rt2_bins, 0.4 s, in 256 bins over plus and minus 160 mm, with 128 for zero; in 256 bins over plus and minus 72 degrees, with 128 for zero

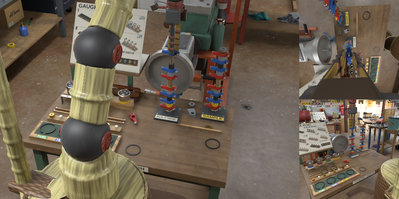R 701 1 1116, 0 0 -100, -99 -15 0, 25. Camera -550 -412 1806, 75 31 -59, 39 -92 2

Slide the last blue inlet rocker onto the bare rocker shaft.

0 129 128 99 128 128 128 226
